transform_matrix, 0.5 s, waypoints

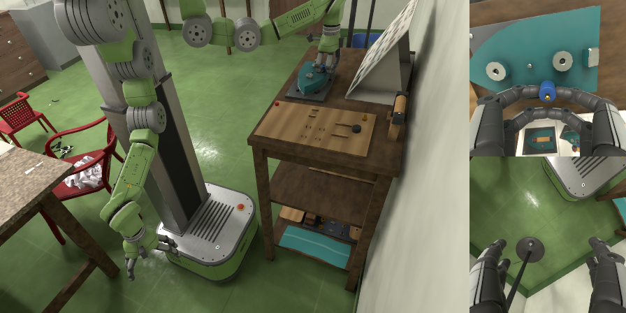R 175 -430 689, 0 0 -100, 60 80 0, 126, tips 18 -74 147, 18 74 147, -18 74 147, -18 -74 147. L 473 420 920, 0 0 -100, 17 99 0, 16, tips 17 15 129, 18 -17 129, -18 -5 129, -18 5 129. Base. Camera 692 -651 1483, -42 61 -67, 88 45 -14
right matrix: -0.797 0.604 0.001 0.175 0.604 0.797 0.002 -0.430 0.001 0.002 -1.000 0.689; gripper: 0.126; thumb: 0.018 -0.074 0.147; index: 0.018 0.074 0.147; middle: -0.018 0.074 0.147; ring: -0.018 -0.074 0.147
left matrix: -0.986 0.167 -0.003 0.473 0.167 0.986 0.003 0.420 0.003 0.002 -1.000 0.920; gripper: 0.016; thumb: 0.017 0.015 0.129; index: 0.018 -0.017 0.129; middle: -0.018 -0.005 0.129; ring: -0.018 0.005 0.129
base: 0.000 0.000 0.000

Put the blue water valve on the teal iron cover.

right matrix: -0.797 0.604 0.000 0.176 0.604 0.797 0.002 -0.429 0.001 0.001 -1.000 0.689
left matrix: -0.986 0.166 0.000 0.473 0.166 0.986 -0.002 0.420 -0.001 -0.002 -1.000 0.926; gripper: 0.001; thumb: 0.019 -0.004 0.118; index: 0.018 0.012 0.110; middle: -0.018 0.020 0.109; ring: -0.018 -0.019 0.110
